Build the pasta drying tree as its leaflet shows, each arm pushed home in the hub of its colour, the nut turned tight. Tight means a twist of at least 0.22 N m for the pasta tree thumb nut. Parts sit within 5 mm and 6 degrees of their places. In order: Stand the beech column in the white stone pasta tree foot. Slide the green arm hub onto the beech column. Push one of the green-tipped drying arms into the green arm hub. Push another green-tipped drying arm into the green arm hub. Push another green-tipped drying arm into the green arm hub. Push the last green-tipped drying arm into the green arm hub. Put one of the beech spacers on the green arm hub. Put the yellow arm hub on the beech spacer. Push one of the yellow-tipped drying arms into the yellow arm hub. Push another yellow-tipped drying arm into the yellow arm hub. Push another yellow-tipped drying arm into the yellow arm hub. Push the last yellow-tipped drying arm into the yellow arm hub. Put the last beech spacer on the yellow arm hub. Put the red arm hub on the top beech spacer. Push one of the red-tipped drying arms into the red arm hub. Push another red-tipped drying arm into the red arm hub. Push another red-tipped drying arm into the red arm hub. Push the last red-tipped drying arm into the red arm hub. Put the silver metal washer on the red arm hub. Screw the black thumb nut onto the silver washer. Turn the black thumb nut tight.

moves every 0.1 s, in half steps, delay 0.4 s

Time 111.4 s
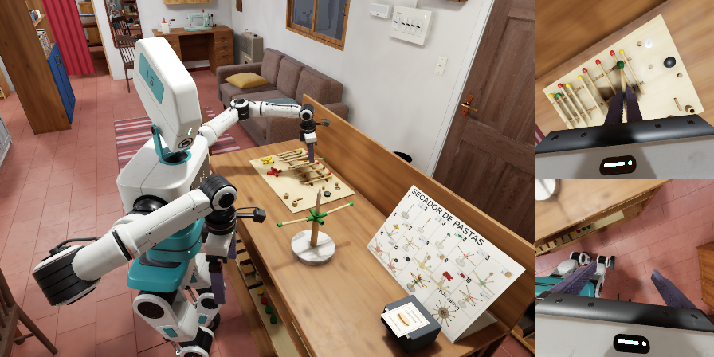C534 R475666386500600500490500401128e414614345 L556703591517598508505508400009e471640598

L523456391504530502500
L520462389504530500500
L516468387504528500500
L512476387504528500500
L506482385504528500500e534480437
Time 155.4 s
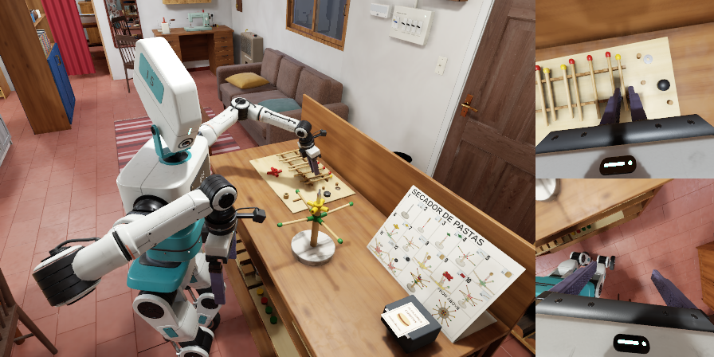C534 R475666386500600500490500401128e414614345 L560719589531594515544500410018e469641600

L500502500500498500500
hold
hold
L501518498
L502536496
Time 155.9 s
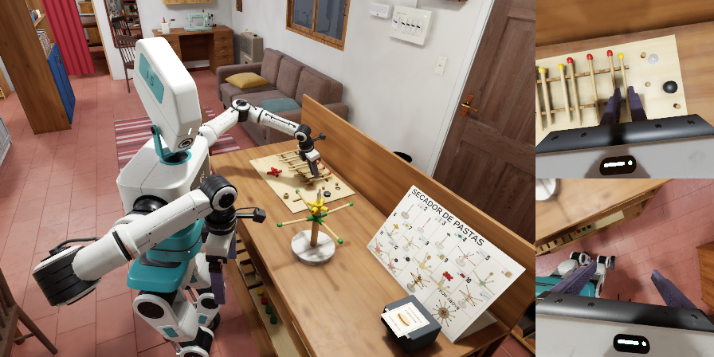C534 R475666386500600500490500401128e414614345 L560723590531594515544500410018e469642600

L504542497
L503538499
L500522500
hold
L498500499
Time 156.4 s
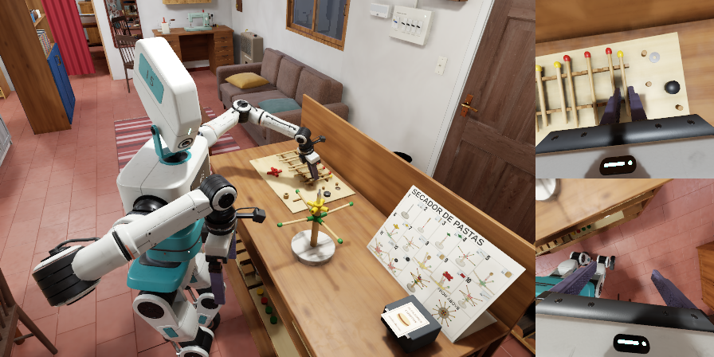C534 R475666386500600500490500401128e414614345 L560729590531594516544500410018e471644599

L498500499500500500482
L500500500
hold
hold
hold
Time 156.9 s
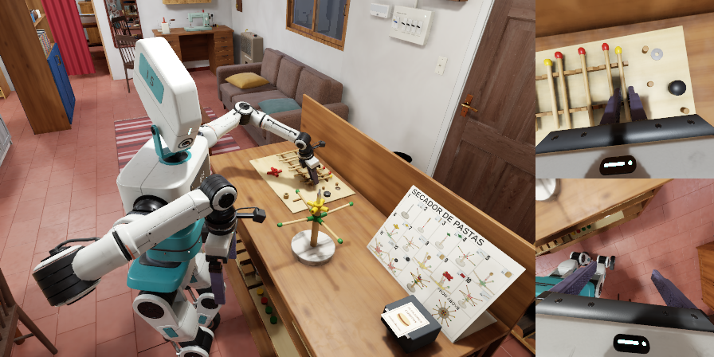C534 R475666386500600500490500401128e414614345 L560732590531594516544500410018e471645598

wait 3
L501474498
L501446489e495480502
L502436461499508502500e502476496
L505438428501518503500e510474489
L508440408501524503500e521474481
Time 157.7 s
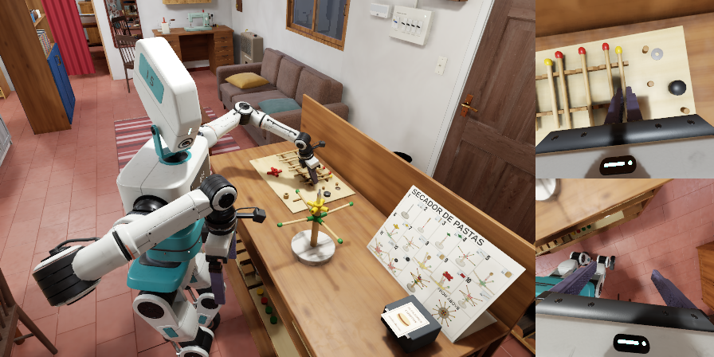C534 R475666386500600500490500401128e414614345 L560731590531594516544500410009e471644599

L508440399499526502500e525472477
L507438396499526502500
L507438396499526502500
L507440396499528502500
L508442394499528502500e535468457
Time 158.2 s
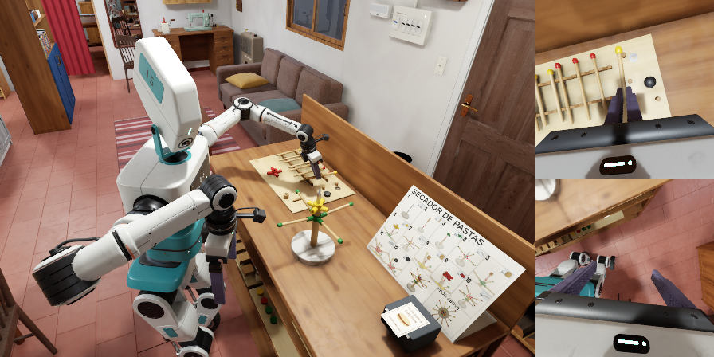C534 R475666386500600500490500401128e414614345 L562714573532594511531501405009e474637595

L506444394499526502500e536466451
L506448394499526502500e535470448
L507454392499526502500e538476443
L508458390499526502500e537476436
L507464387499526502500e537480431
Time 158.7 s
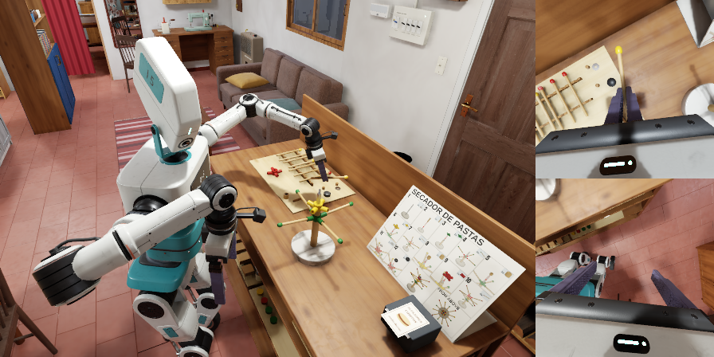C534 R475666386500600500490500401128e414614345 L564695540532595502503501400009e483628584

L508466386499528502500e535484426
L508472386502528501500
L507476383500526500500
L508480381500526500500
L508482381500526500500e521498401
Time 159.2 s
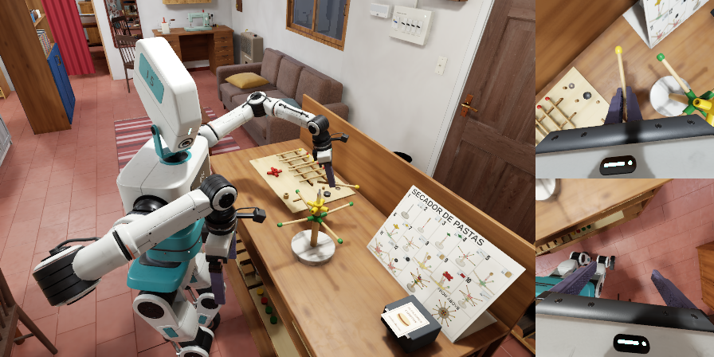C534 R475666386500600500490500401128e414614345 L567684509529596494477500403009e494622566

L508484381500526500500e514500395
L506484386500526500500e509506393
L501496409500522500500e504514412
L499512435498516499500e502516443
L498520468498508499500
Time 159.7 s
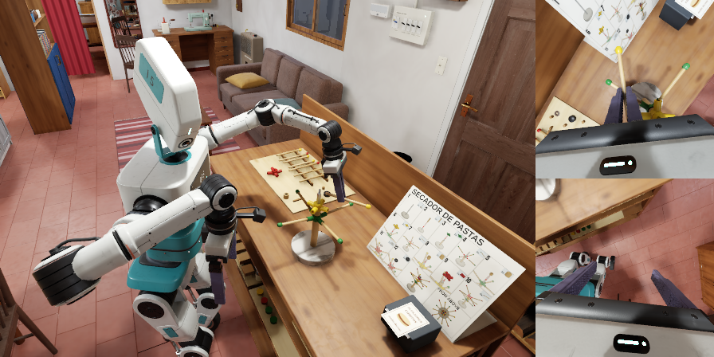C534 R475666386500600500490500401128e414614345 L569679479525596488455501411009e501622538

L495524493
L495520502
L496512503
hold
L500502500
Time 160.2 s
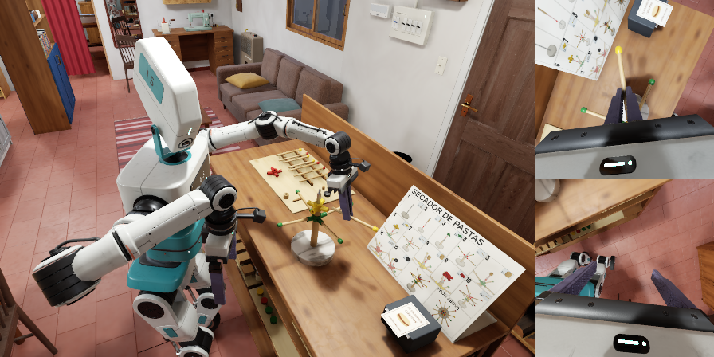C534 R475666386500600500490500401128e414614345 L568681461523596484442500418009e502625525

hold
hold
hold
L497498505500498500500
L495498511
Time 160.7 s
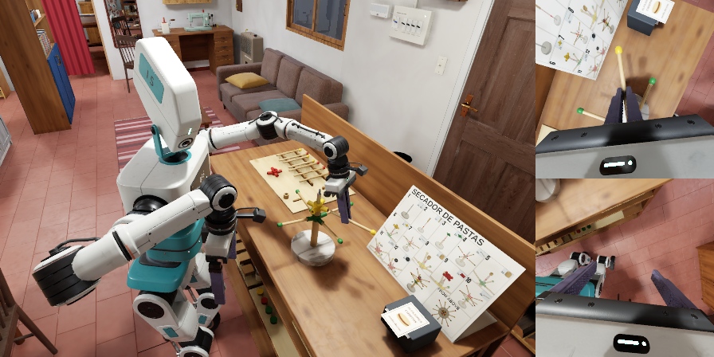C534 R475666386500600500490500401128e414614345 L568683461523596484442500418009e502626526

L495500511
L494500508
L496502504
L496502503
L496504503
L499504502
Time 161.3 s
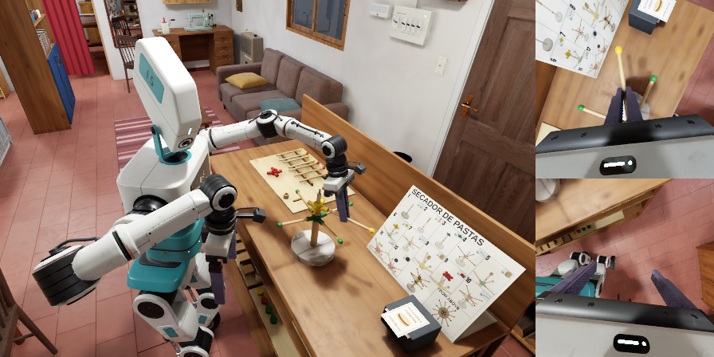C534 R475666386500600500490500401128e414614345 L567683463523596484443500418009e502625530

L500504500498500499500
L500502500496500496500
L499496502491500487500
L496490504486500479500
L489488508485500481500
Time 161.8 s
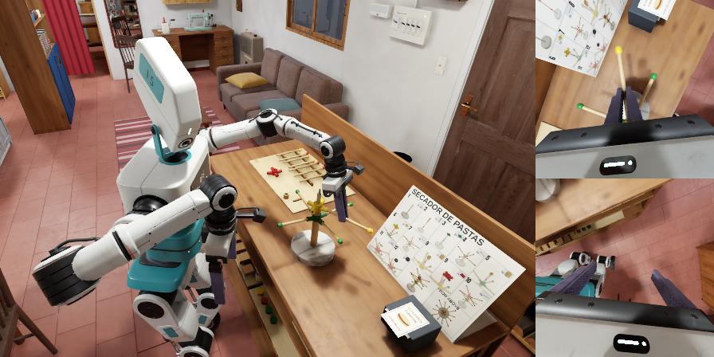C534 R475666386500600500490500401128e414614345 L566684463523596484443500418009e502625531

L486492511487500485500e487484556
L486496511
L487500509
L490500506500500500500
L493500505
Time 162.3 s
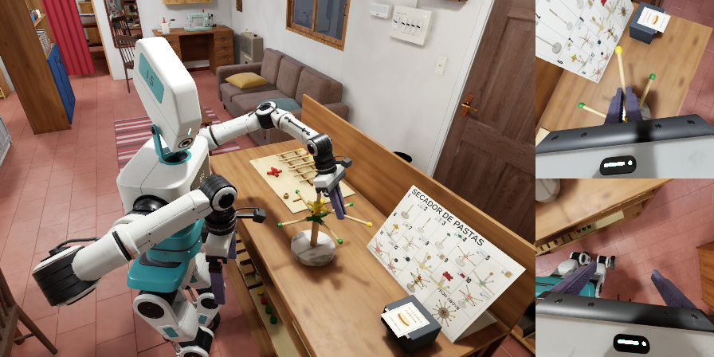C534 R475666386500600500490500401128e414614345 L564681465538588474444500417009e500622546

L494500504
hold
hold
hold
L496502503500500500517
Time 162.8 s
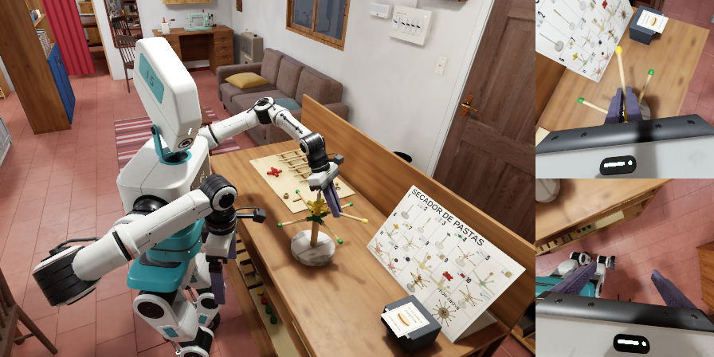C534 R475666386500600500490500401128e414614345 L562681466539588473443500418009e499621550

hold
hold
hold
hold
hold
L498486504
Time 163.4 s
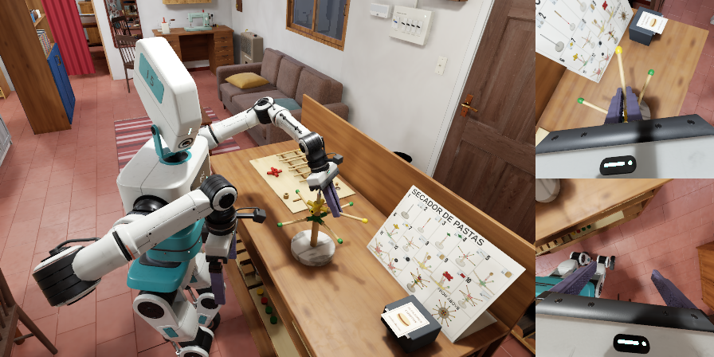C534 R475666386500600500490500401128e414614345 L561681467539588473443500418026e499621550

L489462513
L493460537501496503500
L510484570504488506500
L528510597504482509500e488502541
L537524613504478509500e488508546
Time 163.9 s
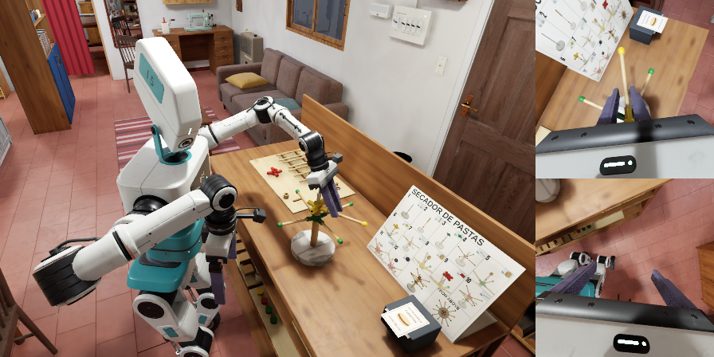C534 R475666386500600500490500401128e414614345 L560677468539588473443500418026e498620552

L535528623504476509500e487516549
L526534627506478510500e485522553
L516534624504478509497e484518550
L506532617504478509500e477514551
L495530612502478510500e475516550
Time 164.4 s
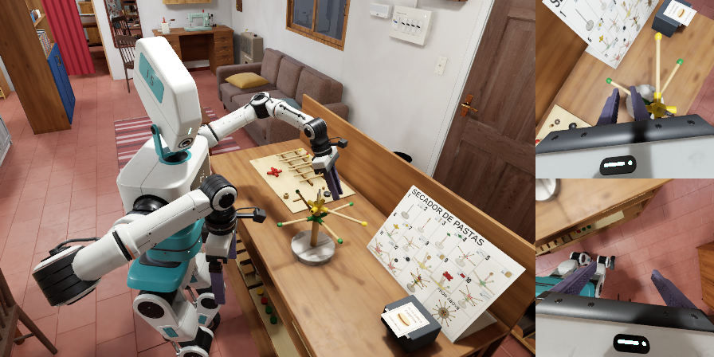C534 R475666386500600500490500401128e414614345 L567680498535592484460499408026e494621564

L487532610501478512500e472518551
L481532614501478512500e467518553
L475534617501476512500e465520552
L472534618501476512500e461524552
L470536617501478512500e461524547
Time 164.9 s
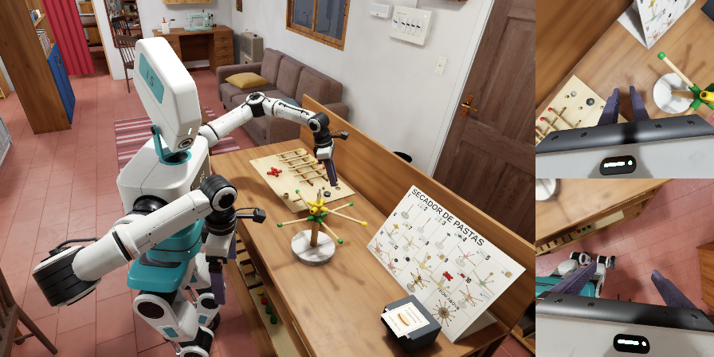C534 R475666386500600500490500401128e414614345 L567689531528596492481497402023e487627579

L469536619499478511497e461522543
L469534619499478511500e461522538
L469534619501478512500e464520531
L470534617502476510500
L470534617502476510500
